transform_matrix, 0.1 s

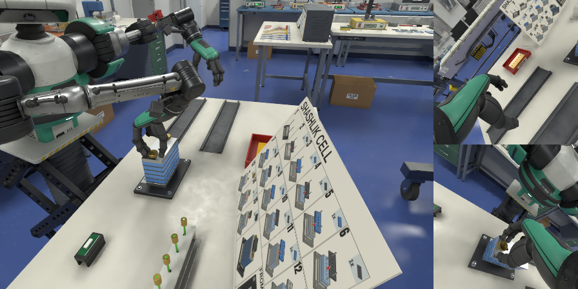R 429 -64 121, 0 0 -100, -100 -1 0, 30, tips 15 24 125, 24 69 126, 6 69 126, -10 40 66, -21 39 60. L 415 322 182, 0 0 -100, -98 21 0, 77, tips 15 -1 124, 24 -93 125, 7 -93 126, -10 -40 66, -22 -39 59. Base. Camera 777 -516 496, -30 78 -54, 93 36 0
right matrix: 0.008 -1.000 -0.004 0.429 -1.000 -0.008 -0.002 -0.064 0.002 0.004 -1.000 0.121; gripper: 0.030; thumb: 0.015 0.024 0.125; index: 0.024 0.069 0.126; middle: 0.006 0.069 0.126; ring: -0.010 0.040 0.066; little: -0.021 0.039 0.060
left matrix: -0.210 -0.978 -0.003 0.415 -0.978 0.210 -0.005 0.322 0.005 0.002 -1.000 0.182; gripper: 0.077; thumb: 0.015 -0.001 0.124; index: 0.024 -0.093 0.125; middle: 0.007 -0.093 0.126; ring: -0.010 -0.040 0.066; little: -0.022 -0.039 0.059
base: 0.000 0.000 0.000

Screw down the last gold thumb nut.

right matrix: -0.005 -1.000 -0.004 0.429 -1.000 0.005 -0.002 -0.064 0.002 0.004 -1.000 0.121; gripper: 0.018; thumb: 0.015 0.031 0.125; index: 0.024 0.063 0.126; middle: 0.006 0.063 0.126
left thumb: 0.015 0.000 0.124; ring: -0.010 -0.041 0.065; little: -0.021 -0.039 0.059
